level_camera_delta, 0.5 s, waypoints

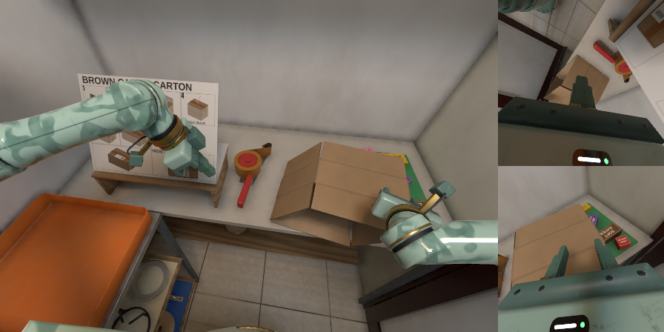R 369 454 297, 47 49 73, 84 0 -54, 50. L -94 391 332, 44 89 7, -16 0 99, 0. Base. Head 5 49. Camera 671, 0 75 66, 100 0 0

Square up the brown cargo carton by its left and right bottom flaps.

R500500501500500500500 L500500500500500500500 B453516398
